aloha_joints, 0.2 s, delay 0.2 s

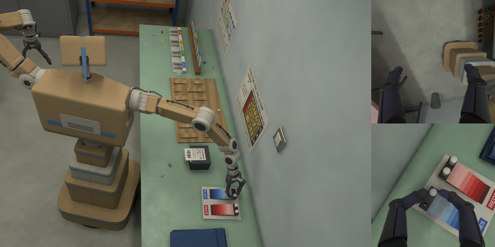R joints 42 112 -125 66 -24 13 -66, -178 -826 51, -38 -33 -86, -65 76 0, 25, tips 0 -21 146, 0 20 146. L joints -9 131 19 124 -68 35 -128, 289 412 235, 0 0 -100, 0 -100 0, 126, tips 0 75 146, 0 -74 147. Torso joints 449. Base. Camera -938 -458 1528, 62 -2 -79, 16 -98 15
[-0.157, 2.290, 0.340, 2.158, -1.191, 0.613, -2.235, 1.00, 0.000, 0.075, 0.146, 0.000, -0.074, 0.147, 0.741, 1.950, -2.186, 1.144, -0.426, 0.234, -1.160, 0.20, 0.000, -0.021, 0.146, 0.000, 0.020, 0.146, 0.449, 0.000, 0.000, 0.000]

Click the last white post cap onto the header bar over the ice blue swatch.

[-0.157, 2.289, 0.339, 2.157, -1.191, 0.612, -2.236, 1.00, 0.000, 0.075, 0.146, 0.000, -0.074, 0.147, 0.623, 2.038, -2.015, 1.270, -0.453, 0.197, -1.239, 0.20, 0.000, -0.021, 0.146, 0.000, 0.021, 0.146, 0.449, 0.000, 0.000, 0.000]
